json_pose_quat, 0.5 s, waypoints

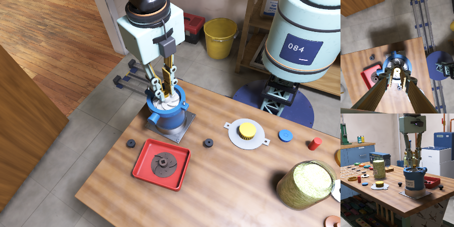R 631 -296 978, 0 0 -100, -94 35 0, 22. Camera 955 -18 1481, -43 -36 -83, -51 85 -11
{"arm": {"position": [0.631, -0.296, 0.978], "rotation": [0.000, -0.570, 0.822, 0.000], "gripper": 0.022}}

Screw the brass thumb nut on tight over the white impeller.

{"arm": {"rotation": [0.000, -0.192, 0.981, 0.001], "gripper": 0.000}}
